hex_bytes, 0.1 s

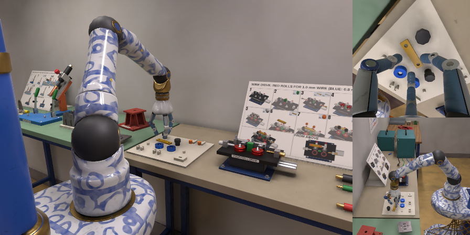R -63 344 1017, -1 100 0, 98 1 -21, 41, tips 0 -29 146, 25 14 146, -25 14 146. Base. Camera 389, 0 26 97, 100 2 0

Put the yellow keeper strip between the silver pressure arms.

80680A813800800800B64800800800800800800800800800800800800
